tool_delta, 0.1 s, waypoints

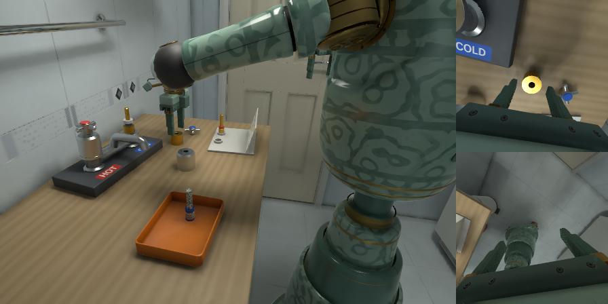R 361 205 1094, 0 100 0, 81 0 58, 110. L -161 353 863, 0 100 0, 31 0 95, 60. Base. Camera 409, 2 45 89, 100 -3 0

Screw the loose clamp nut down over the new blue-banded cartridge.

R500500500 L499500520500500500500 B500500500
